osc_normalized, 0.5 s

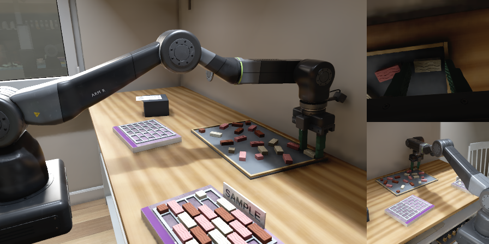R 836 -203 28, 12 -1 -99, -10 -100 0, 51. Base. Camera 191 -702 370, 40 86 -32, 90 -43 -2

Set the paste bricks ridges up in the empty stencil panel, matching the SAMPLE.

[-0.001, -0.002, 0.000, -0.005, -0.002, 0.000, 0.99, 0.000, 0.000, 0.000]
